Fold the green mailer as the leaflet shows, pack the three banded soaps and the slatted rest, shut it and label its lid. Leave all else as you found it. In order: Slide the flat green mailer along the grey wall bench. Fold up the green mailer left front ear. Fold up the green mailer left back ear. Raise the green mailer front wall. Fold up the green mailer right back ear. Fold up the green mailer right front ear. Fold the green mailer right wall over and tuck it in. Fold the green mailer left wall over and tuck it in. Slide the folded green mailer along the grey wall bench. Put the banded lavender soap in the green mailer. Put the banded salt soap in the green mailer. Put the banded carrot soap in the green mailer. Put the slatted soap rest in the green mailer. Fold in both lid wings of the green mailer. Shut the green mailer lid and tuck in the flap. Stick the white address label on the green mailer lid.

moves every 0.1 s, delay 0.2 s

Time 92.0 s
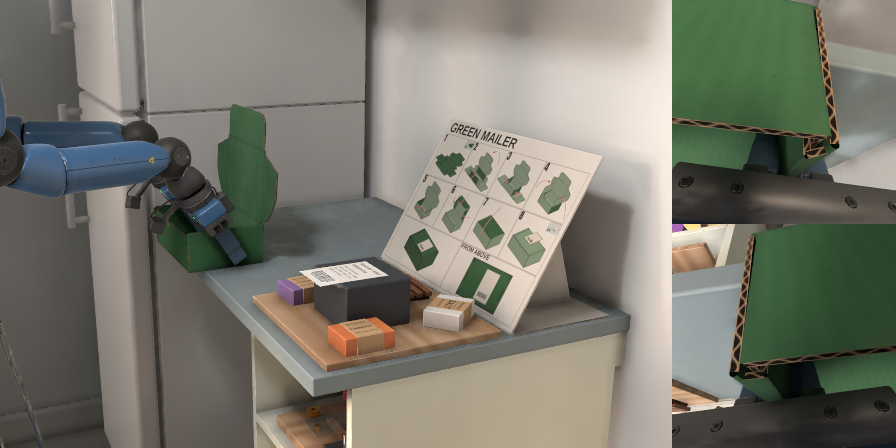C516 R454627635547586520455504589015e370565568 L429626685546585527456496590014e325566657

L494518511
hold
hold
hold
hold
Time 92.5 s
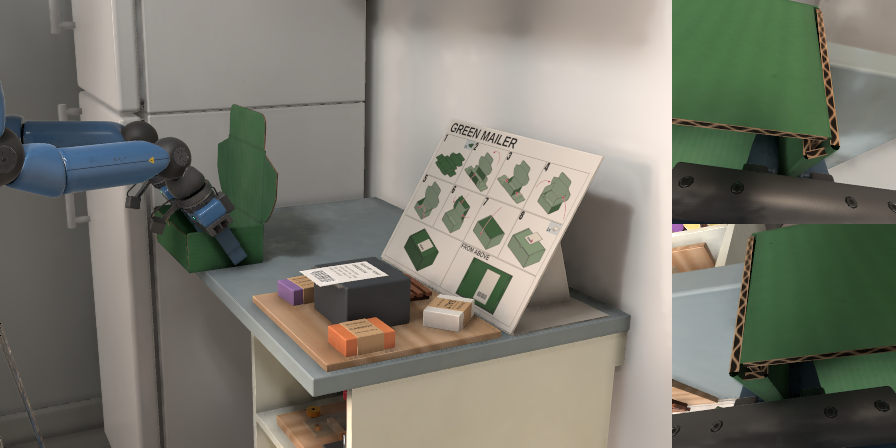C516 R454627635547586520455504589015e370565569 L429626685546585527456496590015e325565657

hold
hold
R505511489497500498506 L495518510502500502506
R505511490 L495518508501500501500
R504511491498500499500 L496519506500500500500
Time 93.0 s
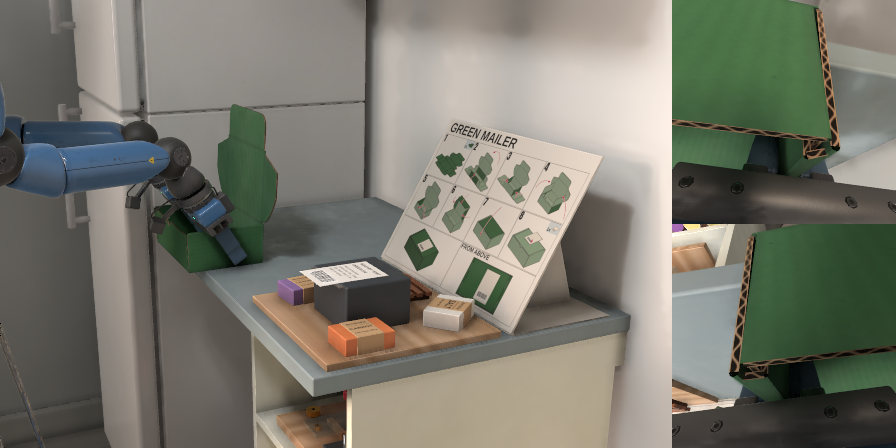C516 R454627635547586520455504589015e370565569 L429626685546585527456496590015e325565657

R503511492499500499506 L497519505
R503511494500500500500 L498518504
R502511495 L498519503
R502511496500500500500 L498519502
hold
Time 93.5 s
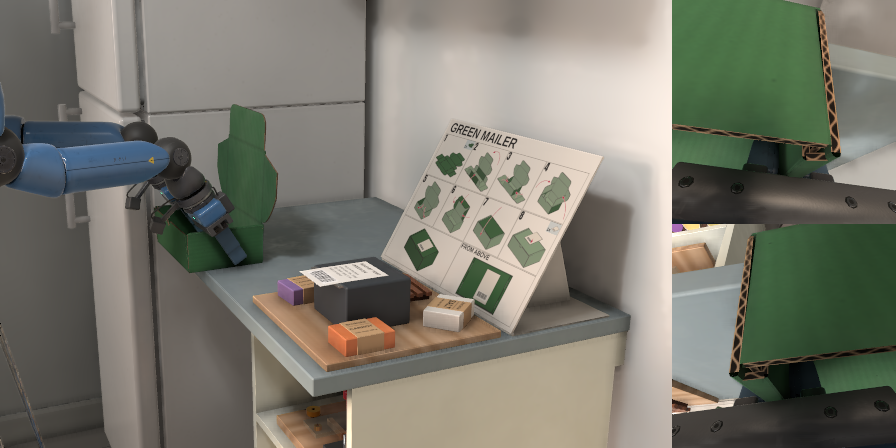C516 R454627635547586521455503589015e370565568 L430627685547584526456497590015e325565657

hold
R502505498499500500490 L499508501500500500490
R499500500499500501500 L498499499
R490498496 L489496496
R479497491 L479496491
